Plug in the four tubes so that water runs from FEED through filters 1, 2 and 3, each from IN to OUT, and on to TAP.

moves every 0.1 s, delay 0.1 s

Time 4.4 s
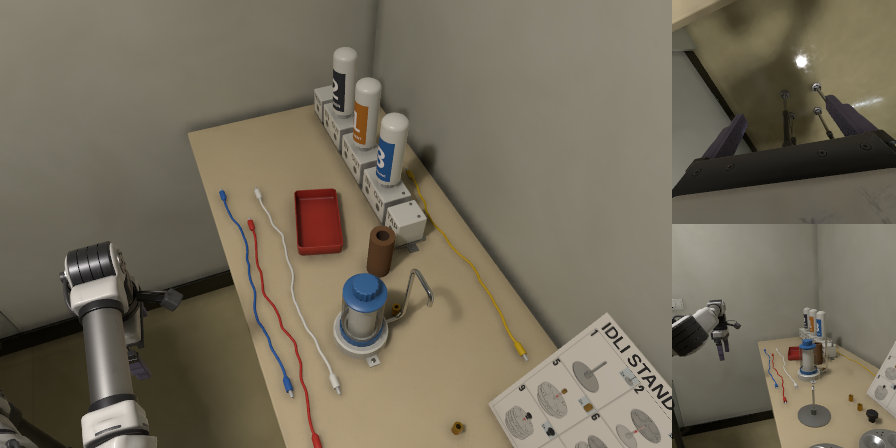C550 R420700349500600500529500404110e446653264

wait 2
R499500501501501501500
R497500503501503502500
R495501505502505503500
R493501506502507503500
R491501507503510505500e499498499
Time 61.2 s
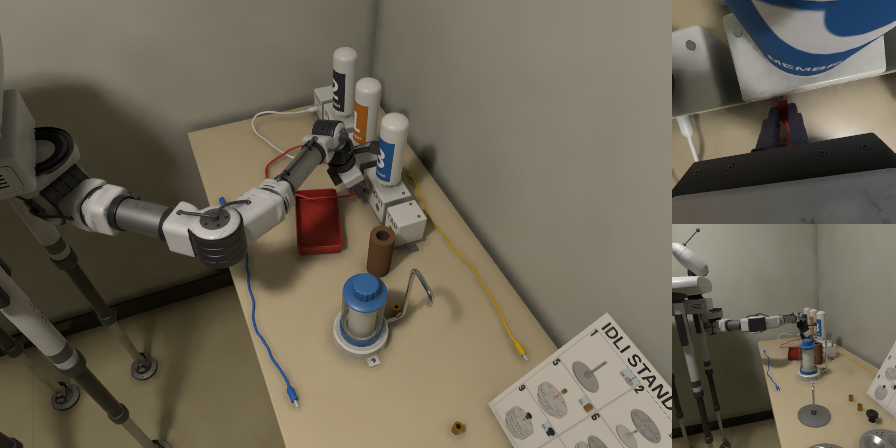C550 R520731471534593515538500408013e453671388

R511501503501501497500
R512502503
R513502503501500496500
R513502503e501500503
R515502503e502499505
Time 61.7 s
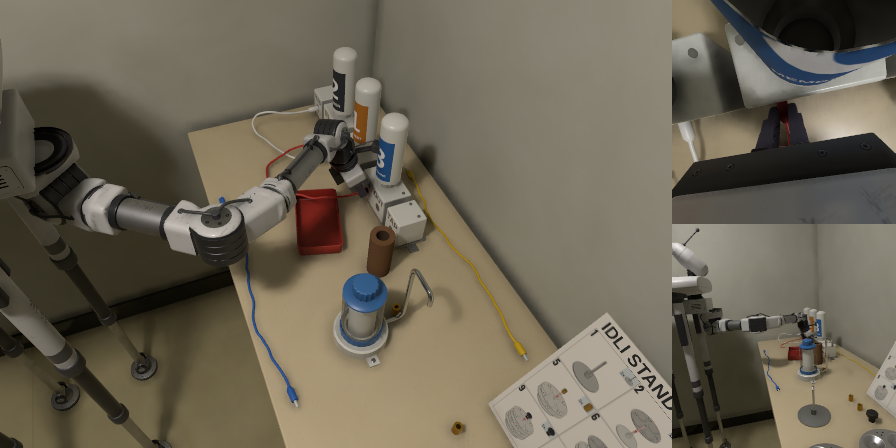C550 R522731472535592514538500407013e453671389

R518502504502501496500
R520502505
R500503500500500500500
hold
hold
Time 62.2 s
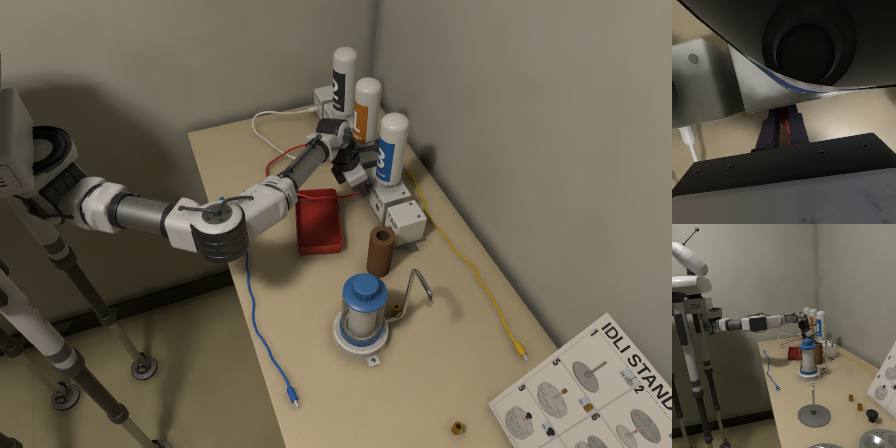C550 R523731472535593514537500407013e453671390

hold
hold
hold
R497502499
R495502498
hold
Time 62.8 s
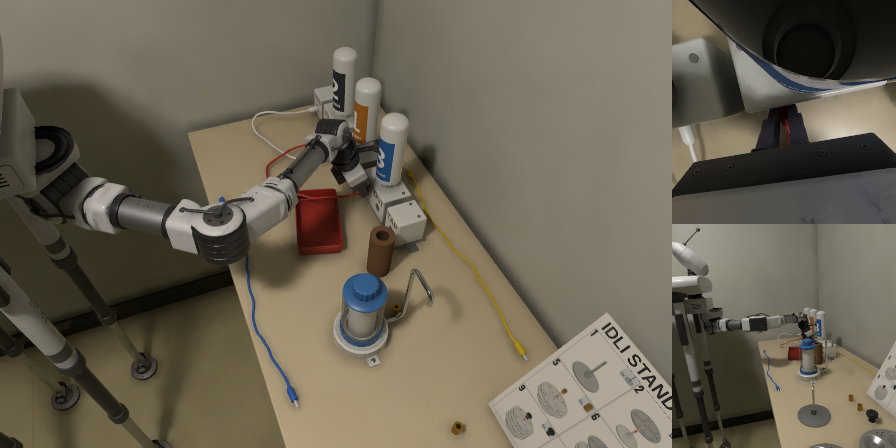C550 R523731472535592514538500407013e453671389

hold
hold
R496502499499500502517
hold
R497502499
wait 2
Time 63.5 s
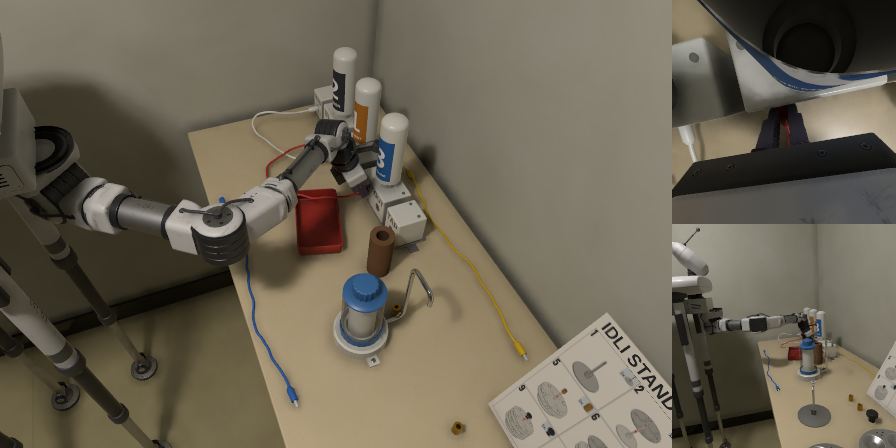C550 R523731472536592514538500407013e453671389

R498500499
R497497499
R495492498
R491484498500498500500e497490494
R486479497500496500500e495487490
